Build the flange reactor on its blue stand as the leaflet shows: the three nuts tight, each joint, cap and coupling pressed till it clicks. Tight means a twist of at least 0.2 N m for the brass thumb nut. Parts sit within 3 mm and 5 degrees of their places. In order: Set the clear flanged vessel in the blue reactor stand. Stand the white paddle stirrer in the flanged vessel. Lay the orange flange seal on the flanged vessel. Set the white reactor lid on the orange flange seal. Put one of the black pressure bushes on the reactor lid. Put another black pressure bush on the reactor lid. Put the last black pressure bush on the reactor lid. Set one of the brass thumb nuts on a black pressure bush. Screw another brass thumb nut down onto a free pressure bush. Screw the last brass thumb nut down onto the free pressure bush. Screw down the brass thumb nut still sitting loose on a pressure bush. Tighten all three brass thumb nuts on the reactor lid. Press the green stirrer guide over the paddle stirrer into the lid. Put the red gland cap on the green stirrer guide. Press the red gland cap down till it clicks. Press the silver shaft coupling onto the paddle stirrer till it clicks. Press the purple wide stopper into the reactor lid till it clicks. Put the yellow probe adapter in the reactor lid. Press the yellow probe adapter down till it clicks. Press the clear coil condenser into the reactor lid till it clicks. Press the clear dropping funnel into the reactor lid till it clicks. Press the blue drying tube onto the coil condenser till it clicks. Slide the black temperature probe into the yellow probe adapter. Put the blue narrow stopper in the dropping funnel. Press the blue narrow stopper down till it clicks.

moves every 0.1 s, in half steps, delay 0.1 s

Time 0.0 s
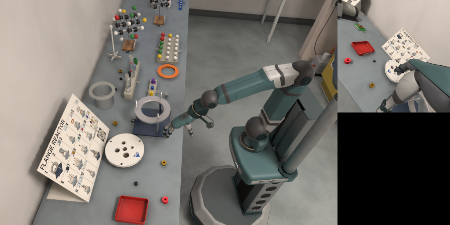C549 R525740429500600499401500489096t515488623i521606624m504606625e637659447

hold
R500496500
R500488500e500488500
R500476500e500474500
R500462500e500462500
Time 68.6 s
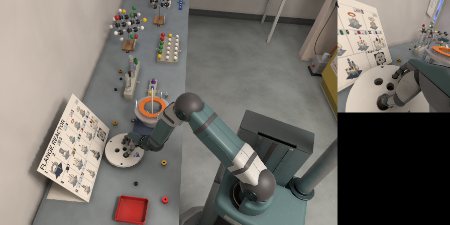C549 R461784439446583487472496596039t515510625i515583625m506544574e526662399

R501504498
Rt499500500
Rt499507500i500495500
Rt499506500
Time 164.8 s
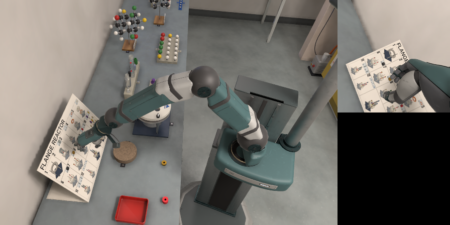C549 R431737408491597523403497475038t515521625i521574625m504574625e535636403

R516502516498506500500 B500500500
R533506535496512499500
R550510556494518499500
R561514570494522499500
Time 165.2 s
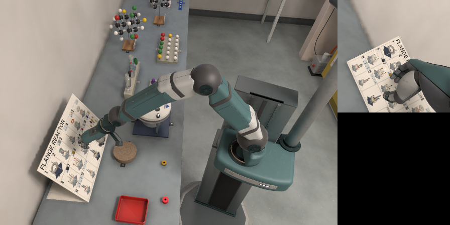C549 R437738414493598521402497482038t515521625i521574625m504574625e538634405

R565516580492526499500
R564516586492528499500
R555516593492530499500
R546518600490532501500
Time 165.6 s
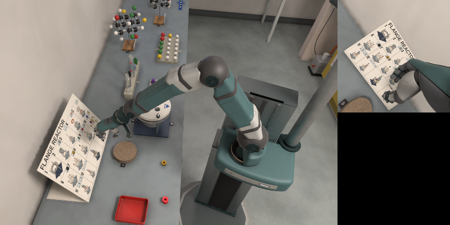C549 R449742431497599516400497502038t515521625i521574625m504574625e543631411

R533518606490534501500
R520520608490534501500
R504520610492532501500
R490518610492530501500
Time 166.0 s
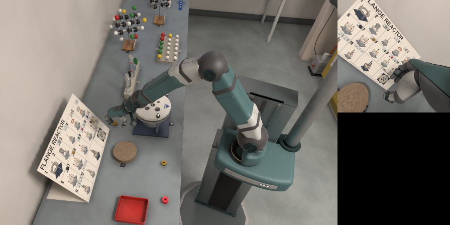C549 R453746452500600509404497526038t515521625i521574625m504574625e542633419

R476518608492526501500
R469518603494524501500
R467532588493520503500
R469548574495516503500
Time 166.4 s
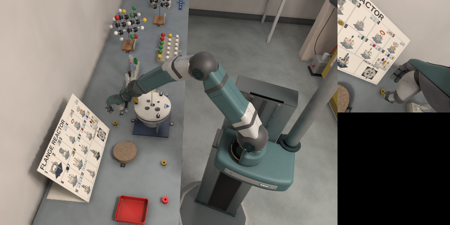C549 R447750472500600503410499543038t515521625i521574625m504574625e535643429

R473570557498512502500
R479588543498508502500
R483598532500506502500
R486596524500504502500
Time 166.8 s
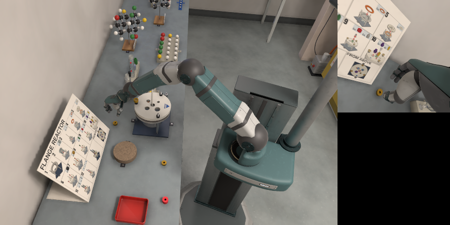C549 R442767481500600501413500549038t515521625i521574625m504574625e527657437

R489578517
R495556509500502502500
R497528504
R500510502
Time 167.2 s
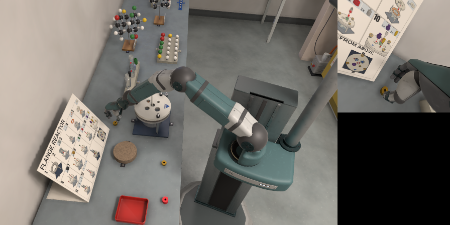C549 R441780484499600500414499551038t515521625i521574625m504574625e523667440

hold
hold
R499512504
R501528508500500498500
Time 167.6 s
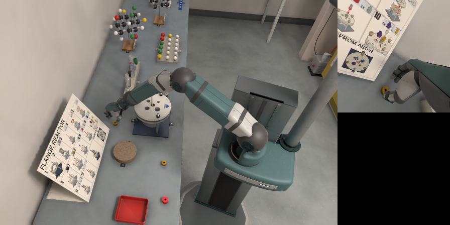C549 R441781484499600501414499551038t515521625i521574625m504574625e523668440

R501542510
R501546508498502500500
R501542504
R502530502500500500500
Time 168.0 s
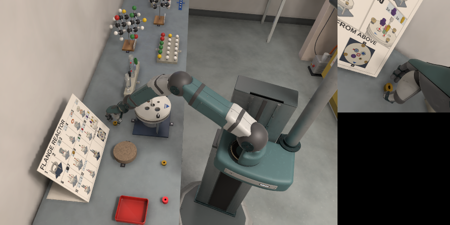C549 R441790486500600500414500552038t515521625i521574625m504574625e521675442

R500518502
R500506502
hold
hold
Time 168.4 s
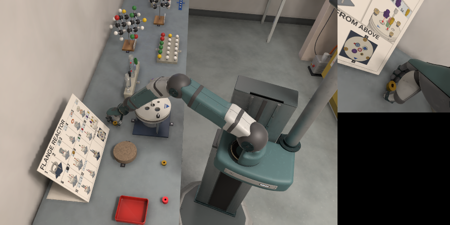C549 R441792486500600500414500551038t515521625i521574625m504574625e521677442

hold
Rt500505500i500495500m500495500
hold
Rt500505500i500494500m500495500
Rt500505500i500494500m500495500
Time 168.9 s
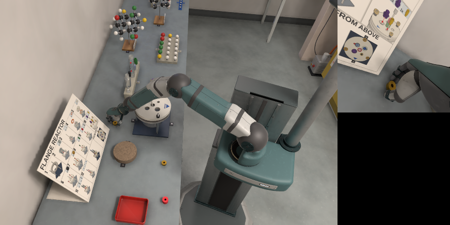C549 R441792486500600500414500551029t515525625i521569626m504569625e521677442

Rt500504500i500494500m500495500
Rt500505500i500494500m500495500
Rt499500500m500495500
Ri500500499m500495500
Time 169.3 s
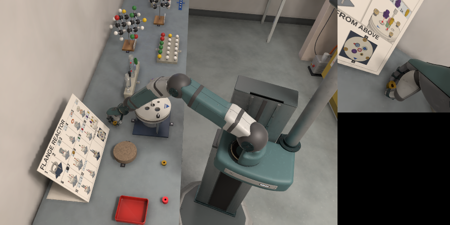C549 R441792486500600500414500551021t515528625i521563626m504564626e521677442

Rt500506498i500496498m500499499
Rt501512497i499494498m500499499
R500496498t501510498i499495499m500500499
R500474498t501509498i499494499m500498499
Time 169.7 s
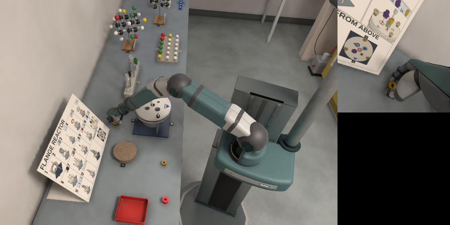C549 R441792486500600500414500551019t515529624i521563625m504564625e521677442

R500448498t501509498m501497499
R501420492i500493498
R502402486500498500500
R503390480t501510497i500492497m500496498
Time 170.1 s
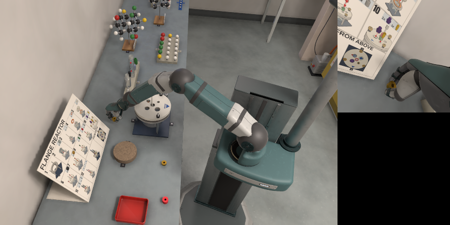C549 R441777485500600500414500551019t515529624i521562625m504564625e524665440

R501392478500498500500t501512497
R502406474500496500500t501513496i499492497
R503426468500496498500i499492498
R505450452498494498500
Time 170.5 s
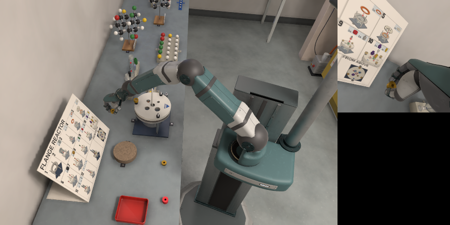C549 R442757479500600500413499549018t515530624i521562625m504564625e530652434

R506472432498490498500
R507482408500486500500
R508484394500484500500
R509484386500482500500
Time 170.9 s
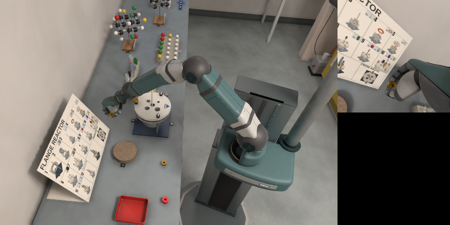C549 R443752462500600500409500541018t515530624i521562625m504564625e533643426

R509486384500482500500
R509486382500482500500
R509486382498480498500
R509486382498480498500
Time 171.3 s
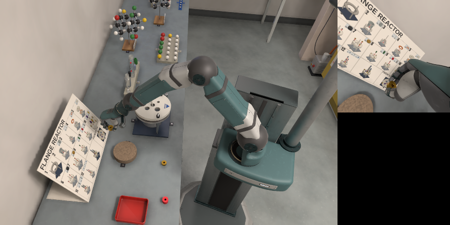C549 R446749439500600500404500528018t515530624i521562625m504564625e536637416

R509486382498480500500
R509486382500478500500
R509486382500478500500
R508484380500478500500
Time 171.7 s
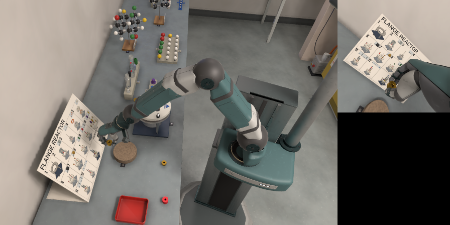C549 R448747415500600501401500513018t515530624i521562625m504564625e540633407

R510486380498478500500
R509486382500478498500
R509486382500476498500
R510484380500476500500
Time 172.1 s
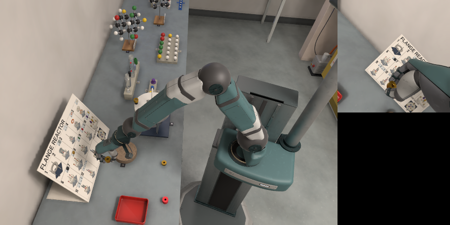C549 R450744392501600501400501496018t515530624i521562625m504564625e542630398

R512484380498478500500
R512484380498478500500
R510486380500478500500
R509486382500478500500
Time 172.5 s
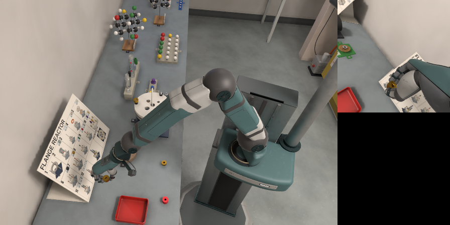C549 R452741368500600501402500480018t515530624i521562625m504564625e544629390

R511488386500478500500
R510488406500482500500
R508492432498488500500
R504494462498494500500
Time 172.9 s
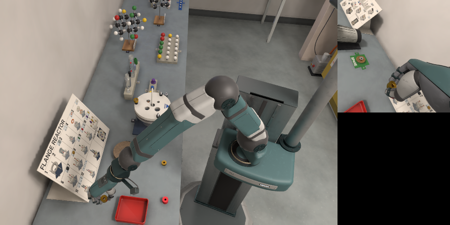C549 R454738350500600501405501467018t515530624i521562625m504564625e545630384

hold
hold
hold
hold
B496500500
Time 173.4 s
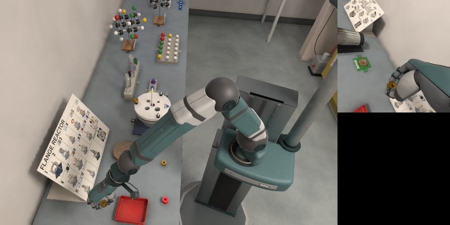C549 R454738348501600500406501467018t515530624i521562625m504564625e545630383

B488500500
B479500500
B471500500
Rt501511497i499490497 B463500500
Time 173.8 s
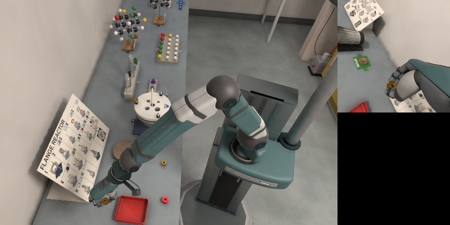C549 R456738353501600500406501467018t515530624i521562625m504564625e548630390

B455500500
B448500500
R502498502 B443500500
B438500500
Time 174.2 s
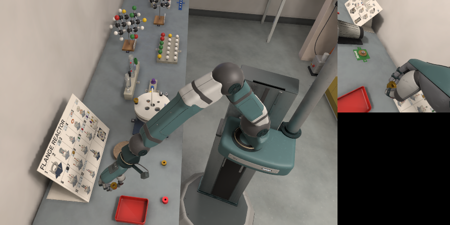C549 R463738371501600500406501467018t515530624i521561625m504564625e555630410

B433500500
B430500500
B427500500
B426500500
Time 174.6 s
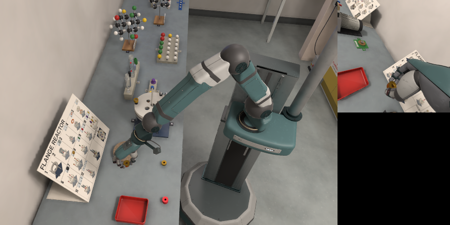C549 R474738397501600500406501467018t515530624i521561625m504564625e566630436

B426500500
B427500500
B428500500
B432500500
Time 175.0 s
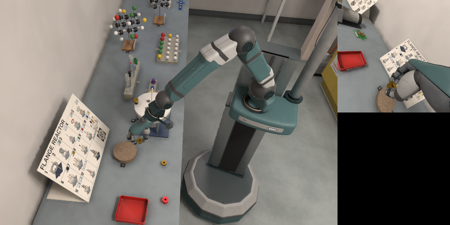C549 R485738426501600500406501467018t515530624i521561625m504564625e577630465

B436500501
B440500501
B446500500
B453500500
